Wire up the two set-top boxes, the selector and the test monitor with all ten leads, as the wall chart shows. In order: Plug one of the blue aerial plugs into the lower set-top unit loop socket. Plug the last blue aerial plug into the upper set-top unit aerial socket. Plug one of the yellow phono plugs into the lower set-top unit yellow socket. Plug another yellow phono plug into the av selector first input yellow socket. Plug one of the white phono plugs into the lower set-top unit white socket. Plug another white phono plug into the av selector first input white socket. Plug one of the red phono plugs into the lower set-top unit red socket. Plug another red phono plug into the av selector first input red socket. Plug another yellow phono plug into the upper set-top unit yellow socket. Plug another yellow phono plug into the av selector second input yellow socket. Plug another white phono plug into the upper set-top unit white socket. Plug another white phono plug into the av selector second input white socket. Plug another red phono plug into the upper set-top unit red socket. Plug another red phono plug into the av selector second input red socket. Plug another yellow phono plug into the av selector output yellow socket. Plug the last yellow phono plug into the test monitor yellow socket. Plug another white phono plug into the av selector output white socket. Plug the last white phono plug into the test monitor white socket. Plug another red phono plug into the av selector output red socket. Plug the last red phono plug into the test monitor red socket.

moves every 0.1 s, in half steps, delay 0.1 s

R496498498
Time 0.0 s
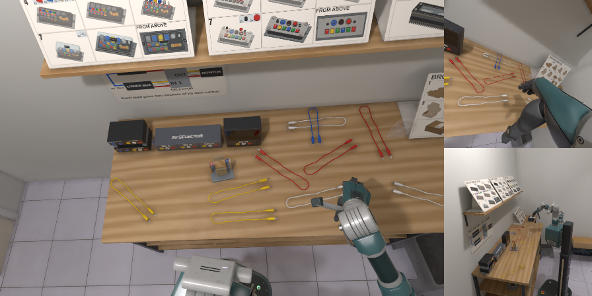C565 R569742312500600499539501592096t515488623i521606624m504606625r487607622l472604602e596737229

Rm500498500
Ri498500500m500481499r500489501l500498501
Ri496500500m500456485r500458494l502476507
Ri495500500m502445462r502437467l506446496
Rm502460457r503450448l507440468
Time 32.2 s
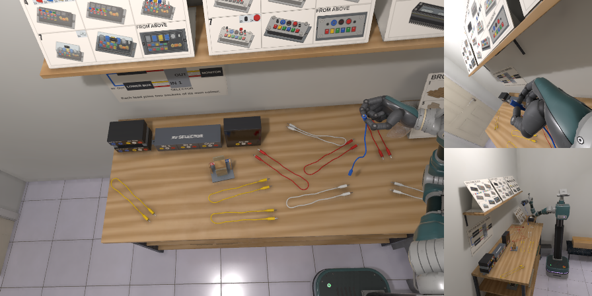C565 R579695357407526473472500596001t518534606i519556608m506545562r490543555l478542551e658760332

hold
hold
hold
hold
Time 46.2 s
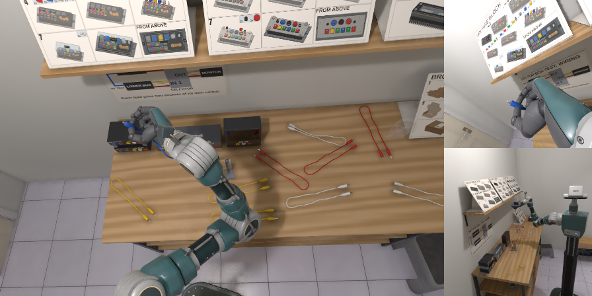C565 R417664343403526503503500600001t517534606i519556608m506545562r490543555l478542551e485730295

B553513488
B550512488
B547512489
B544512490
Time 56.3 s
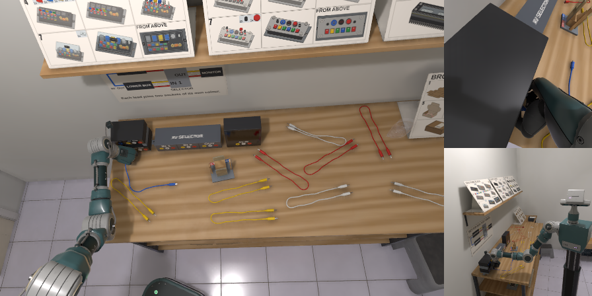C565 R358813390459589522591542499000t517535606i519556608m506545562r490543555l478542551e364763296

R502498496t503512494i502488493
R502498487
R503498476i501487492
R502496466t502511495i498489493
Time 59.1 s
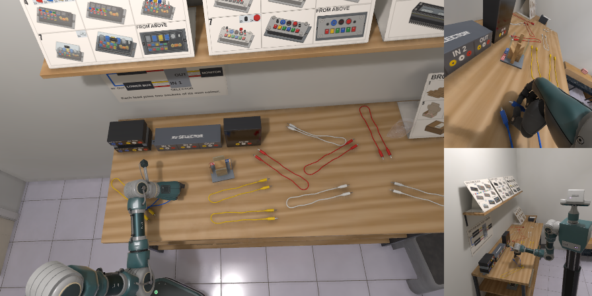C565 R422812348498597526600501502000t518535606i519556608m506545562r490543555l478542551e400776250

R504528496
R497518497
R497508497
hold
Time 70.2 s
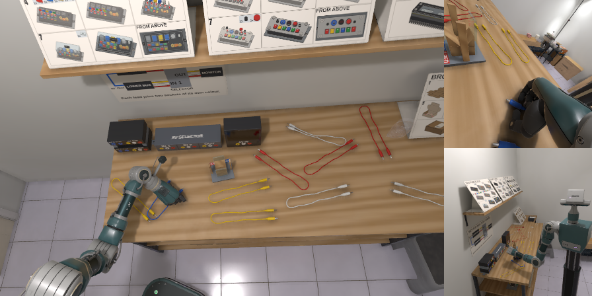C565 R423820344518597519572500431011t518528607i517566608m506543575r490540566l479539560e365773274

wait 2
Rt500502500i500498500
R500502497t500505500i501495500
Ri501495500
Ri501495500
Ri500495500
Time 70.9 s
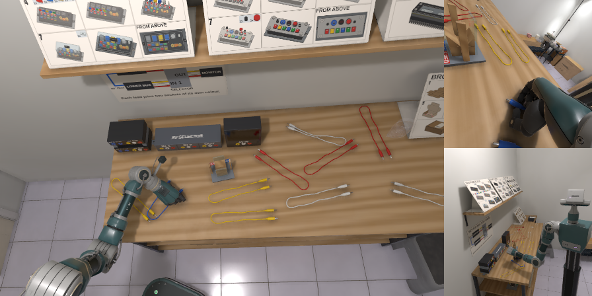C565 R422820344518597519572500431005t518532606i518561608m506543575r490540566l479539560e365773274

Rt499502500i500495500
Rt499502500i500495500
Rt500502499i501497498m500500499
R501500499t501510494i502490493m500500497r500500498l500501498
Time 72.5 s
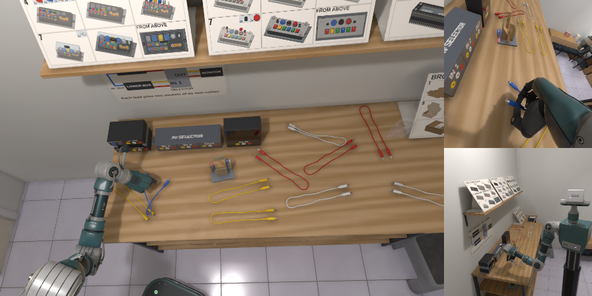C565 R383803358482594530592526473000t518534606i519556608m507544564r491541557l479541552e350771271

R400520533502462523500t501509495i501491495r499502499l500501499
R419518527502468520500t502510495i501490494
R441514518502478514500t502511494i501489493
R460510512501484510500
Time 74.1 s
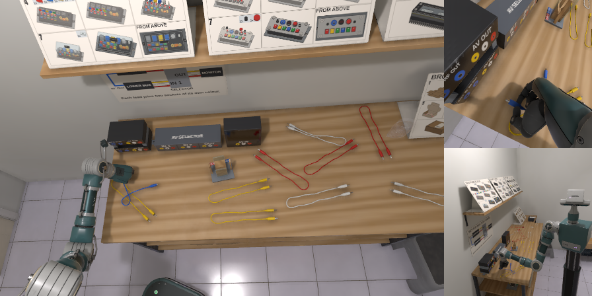C565 R359809367458588522590543501001t519534606i518556609m507545563r490543556l478542551e346768273

hold
hold
hold
hold
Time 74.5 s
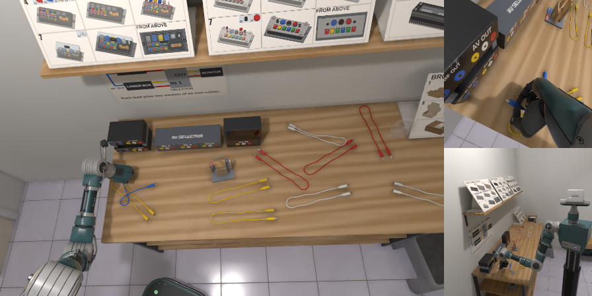C565 R359809367458588522590543501001t519534606i518556609m507545563r490543556l478542551e346768273

hold
hold
hold
hold
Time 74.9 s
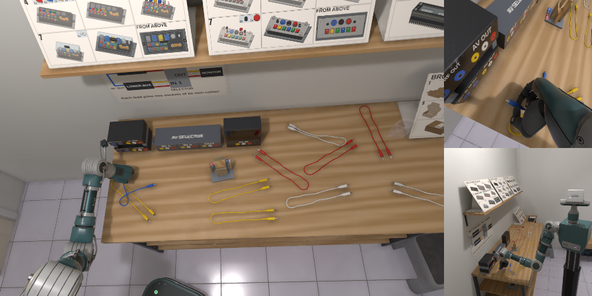C565 R359809367458588522590543501001t519534606i518556609m507545563r490543556l478542551e346768273

R502504514
R501510531501500499500
R500514548501502499500
R500516557503502500500
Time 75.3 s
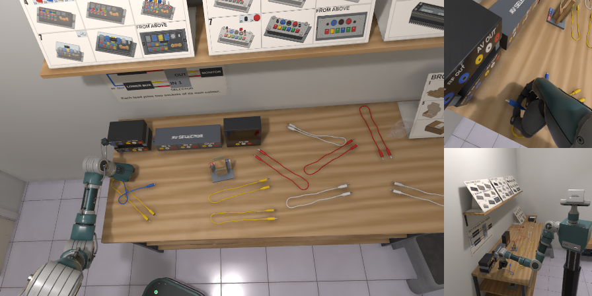C565 R359810371459588522591542502001t519534606i518556609m507545563r490543556l478542551e347767278

R503512554503502500500i501494496
R502506544t501507497i502493495
R501502531t501508497i502492495
R502500520t500507497i501493496
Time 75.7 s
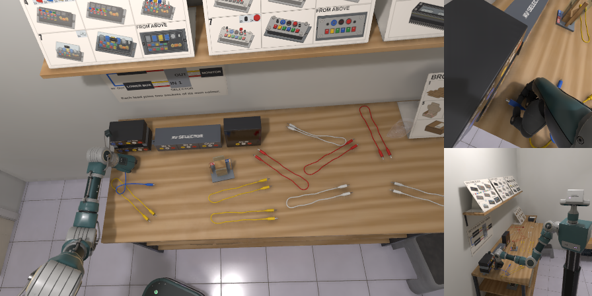C565 R359813383459588523591542501001t519534606i519555608m507545563r490543556l478542551e349763288

R502498509t500505498i500494497
R500498500
Rt501505498i501495497
hold
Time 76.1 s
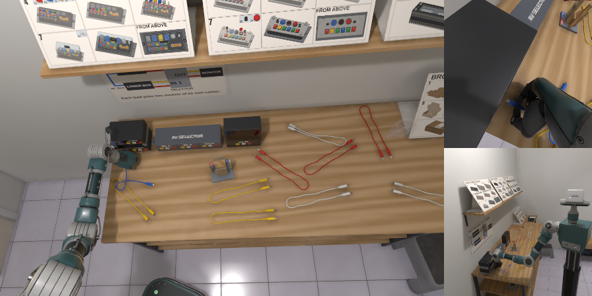C565 R359813385459588524591542501001t518534606i519555608m507545563r490543556l478542551e350763289

R501498499
R501498501
R500496506501500499500
R501496510
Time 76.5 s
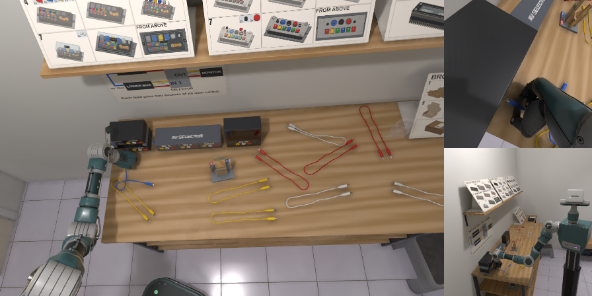C565 R359813386459588524591542501001t518534606i519556608m507545563r490543556l478542551e350762290

R501496510
R501498510
R500498506
R501496507i501494497
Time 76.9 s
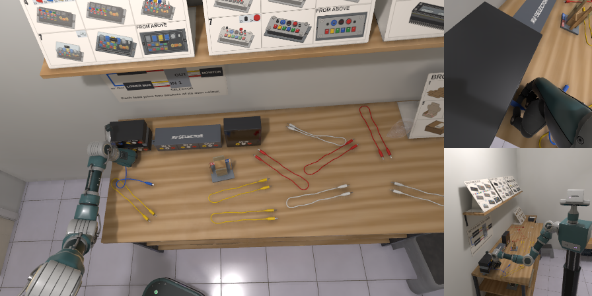C565 R358813388459588524591542501001t518534606i519556608m507545563r490543556l478542551e350761292

R501496510t501507497i501493496
Rt502508496i502492495
Rt502509496i502491495
Rt502510495i502490494
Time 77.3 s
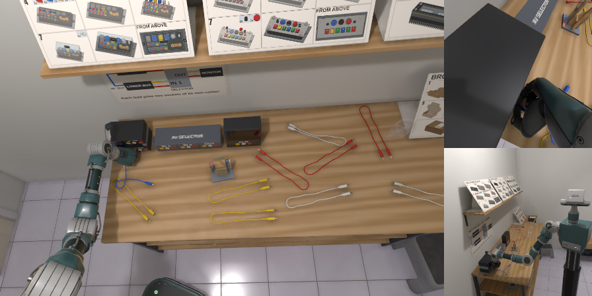C565 R358813389459588524591542501000t518535606i519556608m507545563r490543556l478542551e350761293

Rt502511495i502489493
hold
hold
R500500492i502488493
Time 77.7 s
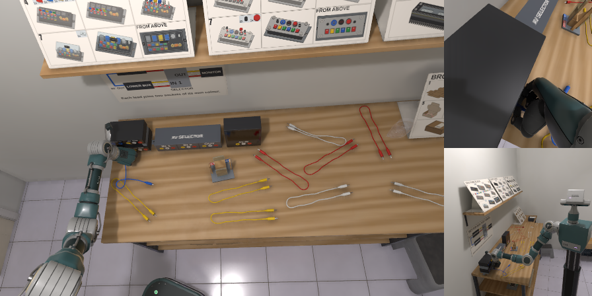C565 R358813389459588524591542501000t518535606i519556608m507545563r490543556l478542551e350761293

R501500483t503512494i503488493
R502498472t502510495i501489494
R503494462t502506497i500493496
R502494455t501505498i501494497
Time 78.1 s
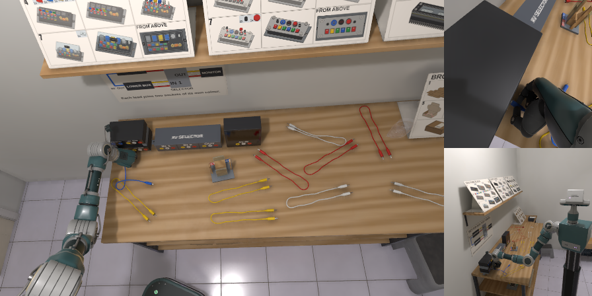C565 R358813386459588524591542501000t519535606i520555608m507545563r490543556l478542551e349763288

R504492453497498500500i500494496
R505490455
R504490459
R503492468499500501500
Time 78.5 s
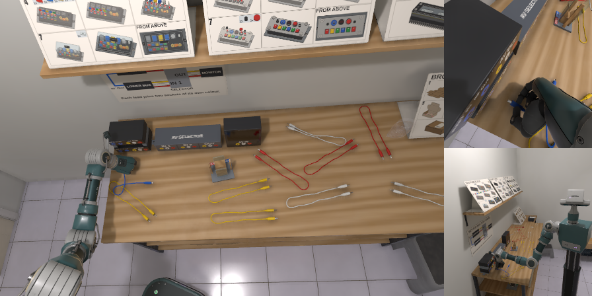C565 R359811376459588523591541501001t519534607i519555608m507545563r490543556l478542551e348766280

R501494477
R503496489
hold
hold
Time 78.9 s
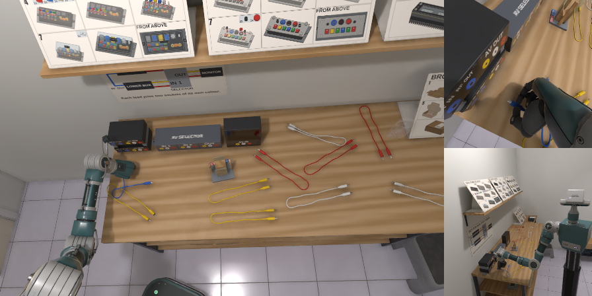C565 R359810373459588522591542501001t519534607i520555608m507545563r490543556l478542551e347767278

R500498497
R500498500499498501500
R498502513494496500500
R498508528492494500500
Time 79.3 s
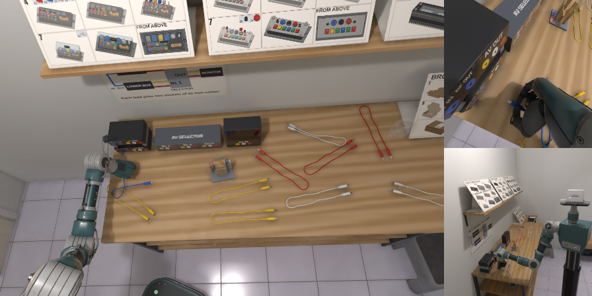C565 R359811373458589521591542502001t519534607i520555608m507545563r490543556l478542551e348766280

R499508541492494500500
R499506544493494501500
R500502533
R500500518i500495497
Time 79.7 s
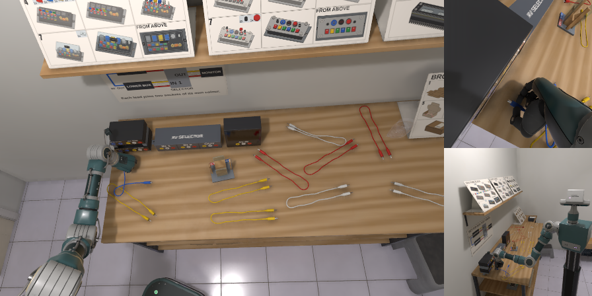C565 R359813382458590514591542503001t519534607i520555608m507545563r490543556l478542551e350762290

R500498508
Rt501505498
hold
hold
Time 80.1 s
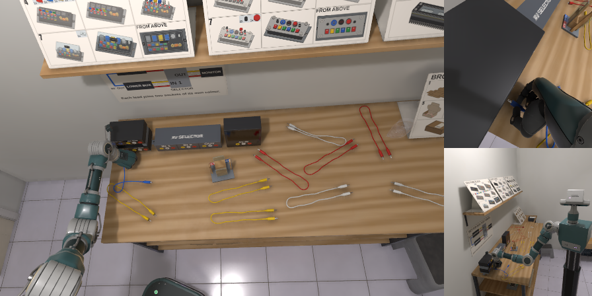C565 R358813384458590514591542503001t519534607i519555608m507545563r490543556l478542551e350761292

hold
hold
R502498496
hold
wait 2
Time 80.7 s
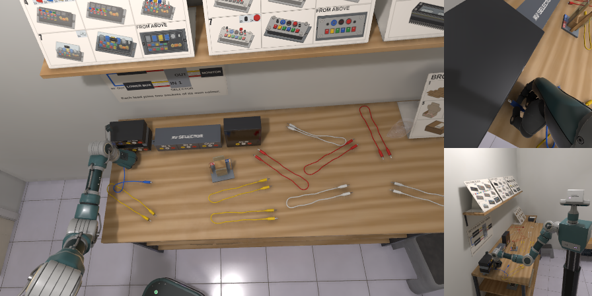C565 R359813384458589514591542503001t519534607i519555608m507545563r490543556l478542551e350761292

R501496499504496502500
R501494501508492500500
R503494503508492500500
R501496507506494500500
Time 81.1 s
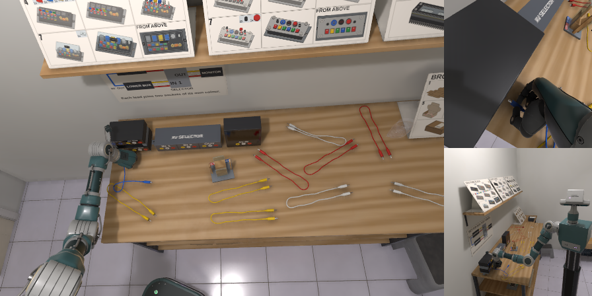C565 R359812385457589516590542509001t519534607i519555608m507545563r490543556l478542551e351762290

R502498511
R502498514
R501498513
R501498513
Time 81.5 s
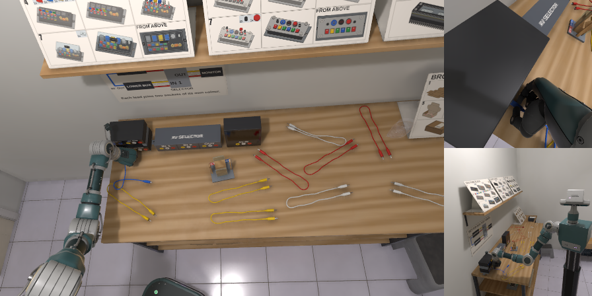C565 R359812388457589516590542510001t519534607i519555608m507545563r490543556l478542551e352761293

R500498508
R501496507
R501496507t500506497
R502496509t500507497i501493496
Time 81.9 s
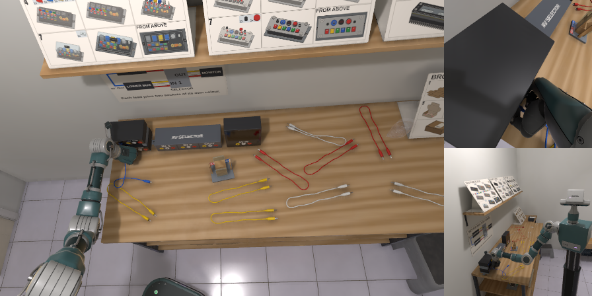C565 R359812389456589516590542510001t518534607i519556608m507545563r490543556l478542551e352760295

R501498507t501508496i501492495
Rt502509496i502491495
Rt503510495i502490494
Rt503511494i502489493
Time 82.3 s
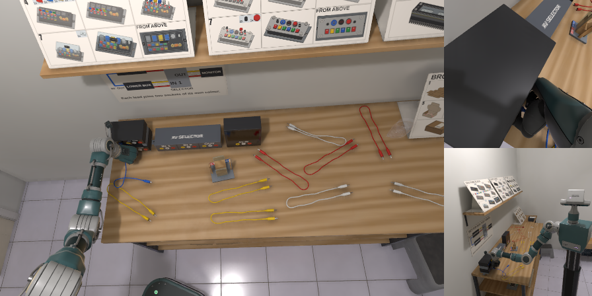C565 R359812390456589516590542510000t517535606i519556608m507545563r490543556l478542551e352760295

Rt503512494i502488493
R500498494i501487492
R501496483t504512494i498487491
R502498469500502500500
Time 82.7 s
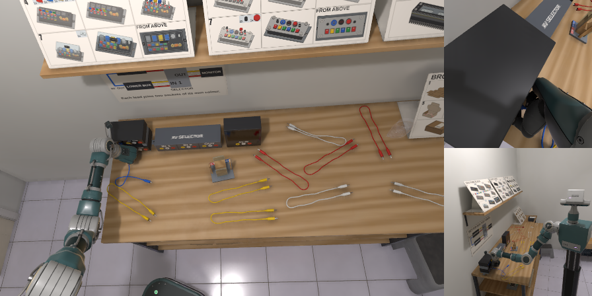C565 R359812389457589516590542510000t517535607i521555608m507545563r490543556l478542551e352761294

R502496460t503509496i499491494
R503494452500506500500t502506497i500494496
R503492449500508500500e497520460
R501494450503510500500
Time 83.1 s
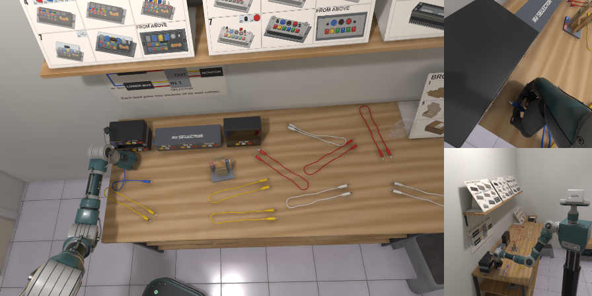C565 R359812380457589518590542506001t519534607i519555608m507545563r490543556l478542551e350765285

R502492458503510500500i501494497
R502494466500508500500
R501494477500506500500
R501498486
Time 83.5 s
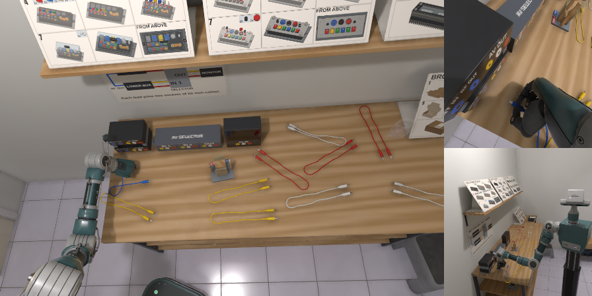C565 R359811373458588522591542502001t519535607i519555608m507545563r490543556l478542551e348767279

hold
hold
hold
R499502517
R499506538503498500500t501505498
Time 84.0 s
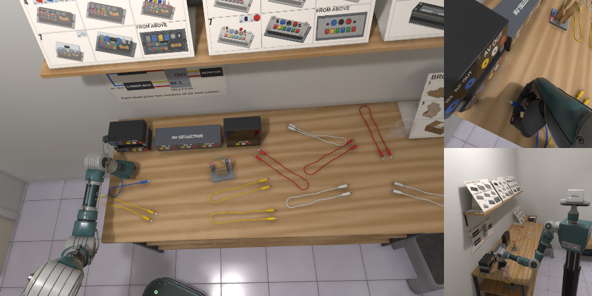C565 R359811373458588522591542501001t519534607i519555608m507545563r490543556l478542551e348767279

R500508554
R500508554t501506497
R499502541t501507497i501493496
R500500524t501508496i502492495
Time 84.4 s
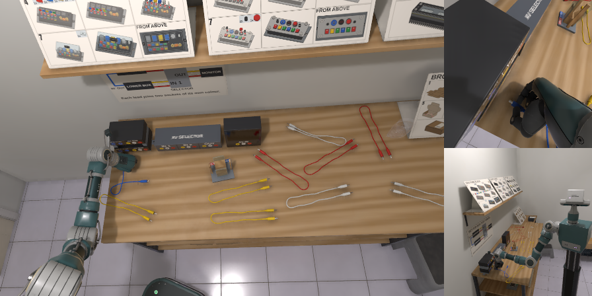C565 R359813384458588522591542502001t519534607i519555608m507545563r490543556l478542551e350763289

R502498509t501507497i501493496
Rt501505498i501495497
hold
hold
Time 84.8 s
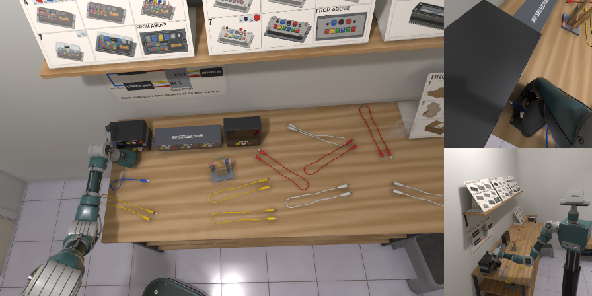C565 R359813386458588522591542502001t519534607i519555608m507545563r490543556l478542551e350762290

hold
R500498497
hold
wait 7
R503498503497492500500
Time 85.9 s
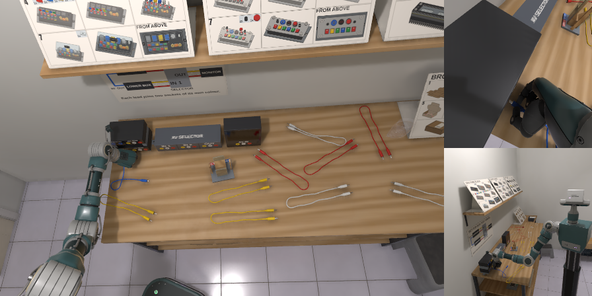C565 R359813386458588522591542502001t519534607i519555608m507545563r490543556l478542551e350762290

R504500507493486498500
R505498512494490500500
R502498511
R500498508
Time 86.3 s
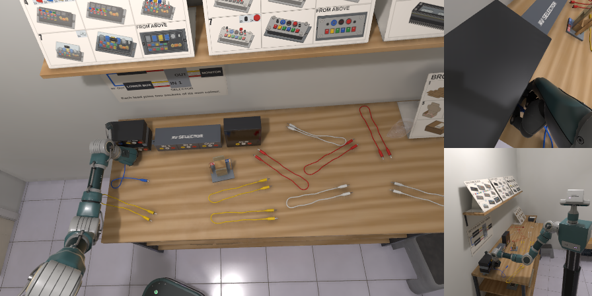C565 R359813389457589516590542507001t519534607i519555608m507545563r490543556l478542551e352760294

R500496506
R501496504
R501498507t500506497i501494496
Rt500505497i501495497
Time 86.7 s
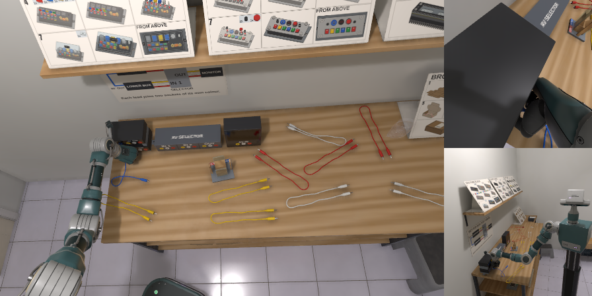C565 R359813390457589516590542507001t518534607i519555608m507545563r490543556l478542551e352759296

R503498503t501506497i501494496
Rt502508497i502493496
Rt502509496i502492495
Rt502510495i502491494
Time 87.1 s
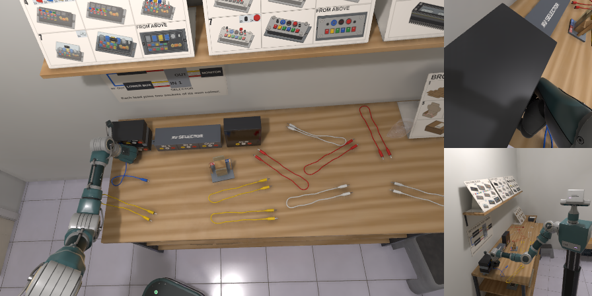C565 R359813390457589516590542507001t518535606i520556608m507545563r490543556l478542551e353759296

Rt502511494i501489493
hold
Ri500488492
Ri497487491
